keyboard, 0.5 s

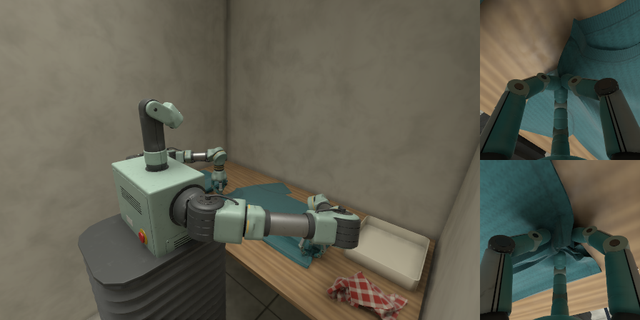R 322 716 772, 0 100 1, -25 1 -97, 30, tips 0 -22 146, 21 12 146, -19 11 145. L -112 664 1194, 0 100 0, 71 0 71, 0, tips 0 9 144, 5 -3 141, -5 -2 141. Base. Camera 1531, 1 36 93, 100 -2 0

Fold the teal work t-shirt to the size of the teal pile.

R> x30 thumb 0 20 -8 index -22 -12 -12 middle 23 -13 -11 L> z17
